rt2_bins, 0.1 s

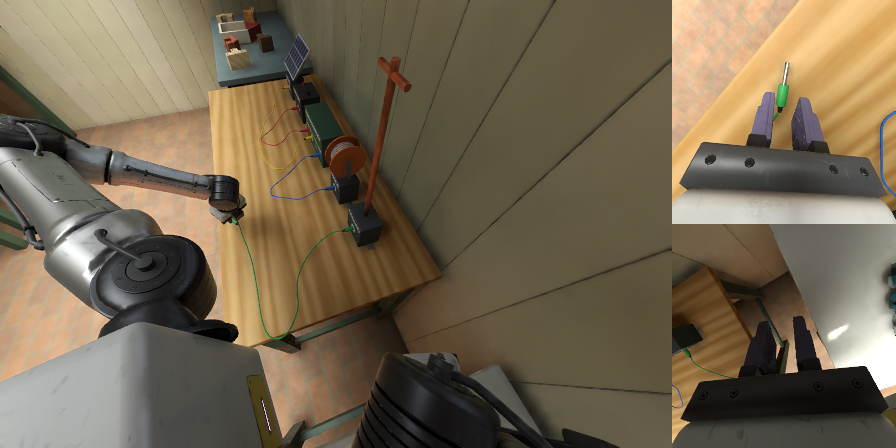R 296 -30 337, 43 -21 -88, -44 -90 0, 23. L 73 612 57, -18 35 -92, 89 46 0, 23. Base. Head 63 57. Camera 191 62 679, 25 48 -84, 89 -45 0

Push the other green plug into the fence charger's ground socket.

0 128 128 128 128 128 128 193 128 128 120 128 127 129 193 128 128 128 128 128
